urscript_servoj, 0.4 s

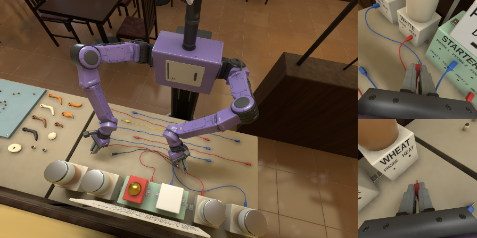R joints 126 30 5 109 -127 -49 -25, 558 -411 63, 56 -43 -71, -60 -80 0, 12. L joints 108 12 54 99 -85 -99 -19, 558 106 124, 55 45 -71, 62 -78 -1, 12. Torso joints 814. Base. Camera 745 72 993, -47 -6 -88, -21 98 5
servoj([2.2026, 0.5229, 0.0943, 1.8946, -2.2104, -0.8523, -0.4399]) # right
rq_move(223) # right
servoj([1.8771, 0.2075, 0.9387, 1.7229, -1.4820, -1.7268, -0.3400]) # left
rq_move(223) # left
set_torso([0.814])
set_base([0.000, 0.000, 0.0000])

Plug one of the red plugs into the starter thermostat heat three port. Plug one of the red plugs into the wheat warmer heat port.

servoj([2.2070, 0.7104, 0.0462, 1.7500, -2.6961, -0.5109, -0.6446]) # right
rq_move(255) # right
servoj([1.7511, 0.1031, 1.0063, 1.5421, -1.7586, -1.4829, -0.7065]) # left
rq_move(255) # left
set_base([0.000, 0.000, -0.0001])
